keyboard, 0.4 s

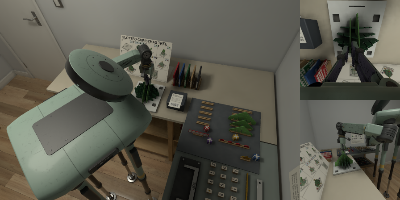R -92 946 934, 0 100 -1, -95 0 32, 8. Base. Camera 1097, -7 77 63, 100 9 0

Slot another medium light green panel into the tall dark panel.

> d13 r57 s6 q7 z7
